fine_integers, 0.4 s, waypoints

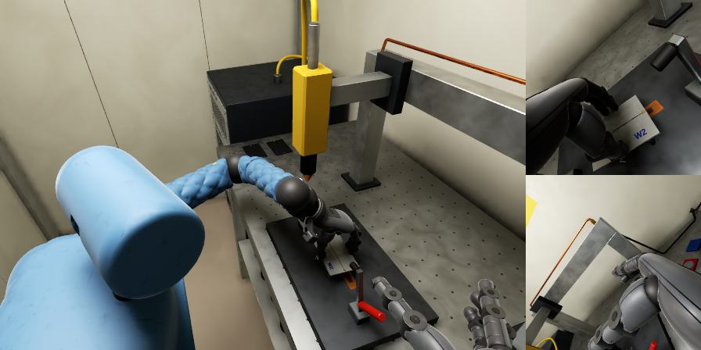R 474 -186 319, 38 92 -5, 92 -38 -12, 96, tips 17 -13 122, 29 106 123, 6 107 125, -18 107 121. L 544 104 51, 2 0 -100, -100 7 -2, 55, tips 16 -13 124, 27 -83 125, 6 -86 125, -13 -42 57. Camera 233 -327 645, 24 78 -58, 94 -33 -5
47443,-18614,31926,-15705,-9242,-13721,9600,1683,-1268,12194,2906,10595,12350,560,10699,12461,-1797,10678,12108,54411,10444,5084,-21322,22895,-160,5486,1556,-1286,12411,2680,-8253,12491,560,-8591,12475,-1347,-4202,5710

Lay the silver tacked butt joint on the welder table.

47397,-18581,31947,-15707,-9254,-13731,9600,1682,-1267,12195,2905,10593,12350,560,10697,12462,-1797,10676,12109,45323,17374,5915,-15111,27238,-61,4064,1970,-4827,11496,2590,-6662,12289,560,-6620,12064,-1336,-4206,5701
